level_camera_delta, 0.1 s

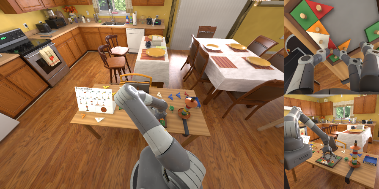R 170 917 464, 4 100 4, 68 -6 74, 8, tips 0 -17 176, 30 94 176, 0 14 178, -30 98 175. Base. Camera 991, 0 75 66, 100 0 0

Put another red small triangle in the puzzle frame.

R501507501500500500492t500510496i500500500m500484494r500497501
